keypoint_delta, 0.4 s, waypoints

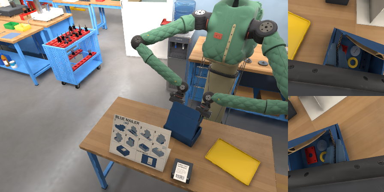R 181 1045 1016, -38 80 -46, -73 5 69, 3. L 351 1044 883, -35 80 -48, -84 -4 54, 2. Base. Camera 1212, -3 65 76, 100 4 0

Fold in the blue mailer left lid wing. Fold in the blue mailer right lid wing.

R537581547458429453464430446 L537581547463429448455430452 B500500500
